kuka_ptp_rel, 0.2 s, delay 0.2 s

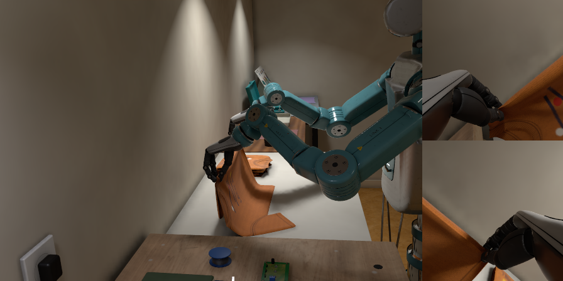R joints 52 17 -28 91 16 -80 25, 644 -172 183, 19 1 -98, 98 6 19, 0, tips 15 36 125, 21 50 125, 4 50 125. L joints 57 32 -44 98 24 -80 45, 622 207 182, 18 1 -98, -98 -6 -18, 0, tips 15 -38 125, 22 -53 126, 3 -51 126. Torso joints 312. Base. Camera 277 1377 609, 28 -93 -25, -96 -27 -7

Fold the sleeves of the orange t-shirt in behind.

R: PTP_REL {A1 1.01, A2 0.09, A3 0.78, A4 1.16, A5 -0.92, A6 -0.74, A7 0.85}
L: PTP_REL {A1 2.34, A2 -1.25, A3 0.07, A4 -1.77, A5 -0.02, A6 0.99, A7 -1.82}
